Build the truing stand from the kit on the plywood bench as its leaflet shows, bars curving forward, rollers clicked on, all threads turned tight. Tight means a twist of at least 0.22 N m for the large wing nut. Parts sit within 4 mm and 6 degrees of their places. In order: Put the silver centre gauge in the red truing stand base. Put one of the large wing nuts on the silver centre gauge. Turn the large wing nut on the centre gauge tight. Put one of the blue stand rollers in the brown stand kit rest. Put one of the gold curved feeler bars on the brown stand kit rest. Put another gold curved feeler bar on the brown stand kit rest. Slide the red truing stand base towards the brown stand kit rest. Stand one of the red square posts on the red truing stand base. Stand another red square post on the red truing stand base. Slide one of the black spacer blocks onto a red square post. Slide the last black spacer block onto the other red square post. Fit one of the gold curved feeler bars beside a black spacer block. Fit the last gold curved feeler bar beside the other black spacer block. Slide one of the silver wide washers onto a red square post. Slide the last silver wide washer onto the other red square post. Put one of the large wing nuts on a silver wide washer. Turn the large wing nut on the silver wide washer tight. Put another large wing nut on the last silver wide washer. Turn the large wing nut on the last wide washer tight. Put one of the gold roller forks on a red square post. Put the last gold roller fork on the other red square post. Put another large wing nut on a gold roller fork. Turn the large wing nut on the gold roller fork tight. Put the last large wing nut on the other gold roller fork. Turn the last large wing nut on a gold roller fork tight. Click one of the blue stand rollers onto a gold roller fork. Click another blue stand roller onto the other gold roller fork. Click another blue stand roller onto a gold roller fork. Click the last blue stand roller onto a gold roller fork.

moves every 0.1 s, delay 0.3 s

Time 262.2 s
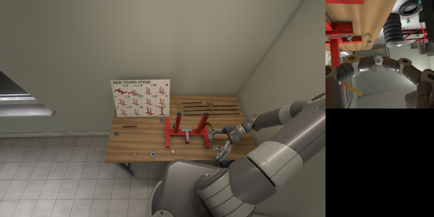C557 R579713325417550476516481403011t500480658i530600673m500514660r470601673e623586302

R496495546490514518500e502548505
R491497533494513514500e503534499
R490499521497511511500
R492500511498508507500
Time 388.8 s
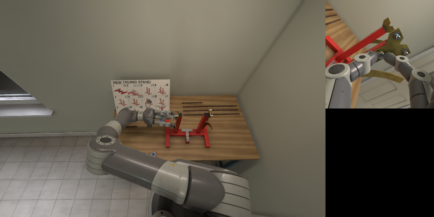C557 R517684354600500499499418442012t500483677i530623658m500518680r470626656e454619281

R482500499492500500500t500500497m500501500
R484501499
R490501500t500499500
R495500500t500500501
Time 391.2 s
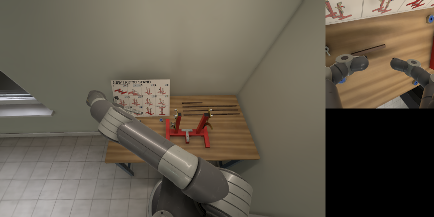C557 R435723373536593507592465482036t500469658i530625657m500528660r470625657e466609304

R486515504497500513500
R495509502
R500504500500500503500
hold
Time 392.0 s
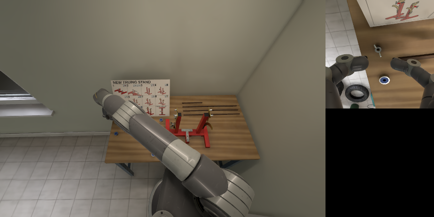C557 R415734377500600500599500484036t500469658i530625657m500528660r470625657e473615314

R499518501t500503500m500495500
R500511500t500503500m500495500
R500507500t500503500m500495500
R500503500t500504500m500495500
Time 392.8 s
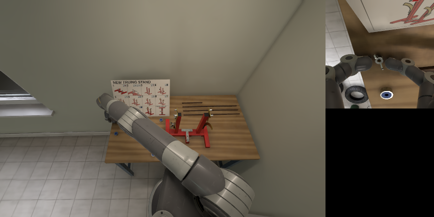C557 R415746377500600499599500484019t500476658i530625657m500518660r470625657e474628315

R500500500t500504500m500495500
Rt500504500m500495500
Rt500500499m500498498
Rt500502498i500496503m500495497r500498502
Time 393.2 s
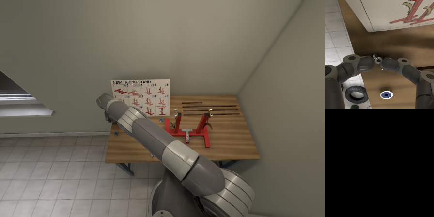C557 R415746377500600499599500484009t500480658i530625657m500513660r470625657e474627315

Ri500493506m500495496r500495504
Rt500504498i500493506m500493497r500493506
R500499500t500505498i500492506r500492506
R500497500i500492506m500492496r500492506
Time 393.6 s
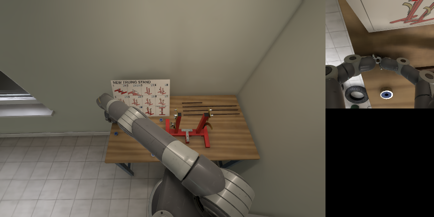C557 R415746377500600499599500484007t500481658i530624658m500512660r470624657e474627315

R500493500t500506497i500492506m500491496r500492506
R501487500500501501500i500492505r500492505
R507478503497506504500i500492505r500492505
R514468506493511507500i500492505m500491495r500492505
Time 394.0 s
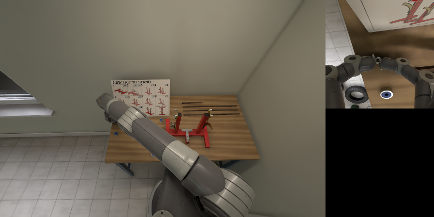C557 R415745377500600499599500484007t500481658i530614665m500511660r470615665e474627315

R524456511492513508500i500492505r500492505e526447521
R533447512492512508500e533440521
R538444512492511509500
R540446511493510508500
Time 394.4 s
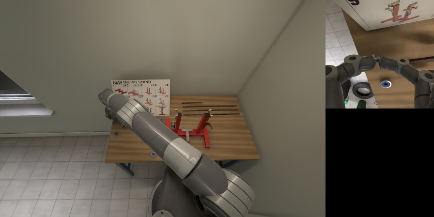C557 R417736379493600495597505475007t500481659i530605672m500511661r470606671e476615318

R542448511493509508500
R543449510492508508500
R546451510492508508500
R548452509493507508500
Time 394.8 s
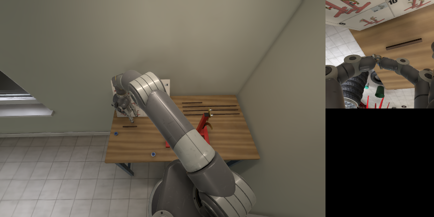C557 R432713383479597488590514458007t500481659i530599675m500511661r470600675e492588325

R550454508493507509500
R550456507493508509500
R552458506493508510500
R554459505492507510500
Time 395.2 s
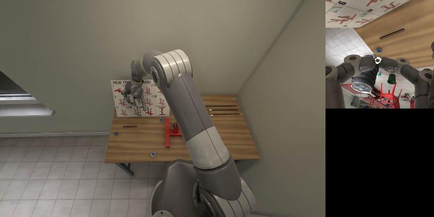C557 R452691387465592483581520446007t500481659i530599675m500511661r470600675e511570327

R556461504492507510500
R557464503492507511500
R559467502492507511500
R561469501492508511500
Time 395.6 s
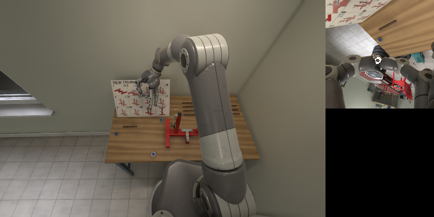C557 R474673390450584480571526434007t500481659i530599675m500511661r470600675e530558325

R562471499492508512500
R563474497492508512500
R564478496492508513500
R564482494491508513500e545508498
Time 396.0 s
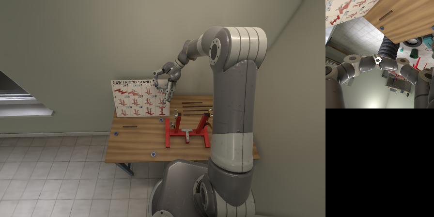C557 R499657390435573479557529423007t500481659i530599675m500511661r470600675e548553322

R566487491491508513500
R567491489490508514500
R567496486490509514500
R566503483489509513500
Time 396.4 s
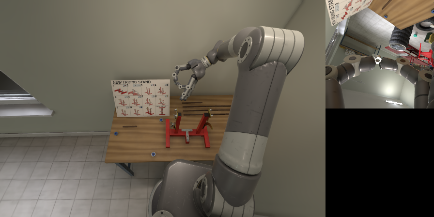C557 R526647388421558481541529414007t500481659i530599675m500511661r470600675e566553320

R563511479488509513500
R560519476488509514500
R554529472487509514500
R546537468486508513500
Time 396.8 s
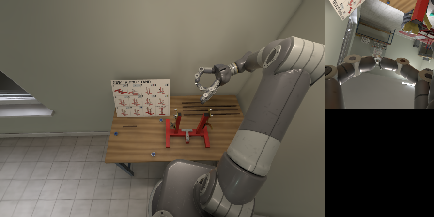C557 R554645382409539486524522405007t500481659i530599675m500511661r470600675e585560318

R532546465485508511500
R519551465485507510500
R504548469485506509500
R493541476486505507500
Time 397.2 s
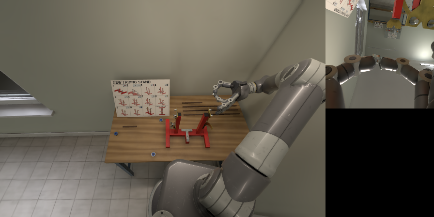C557 R577656370402518494507506400007t500481659i530599675m500511661r470600675e604575316

R487529484488503504500
R487518490490502503500e500511505
R492508495494501501500
R497502498497501500500
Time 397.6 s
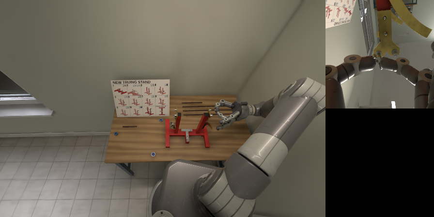C557 R580676356400503501498484401007t500481659i530599675m500511661r470600675e613591316

R499500500499500500500
hold
hold
hold
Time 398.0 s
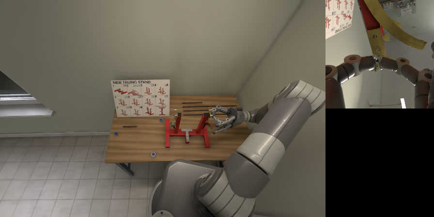C557 R577681354400500504496474404007t500481659i530599675m500511661r470600675e613594318

R501508500
R501515500
R499516500
R498511500
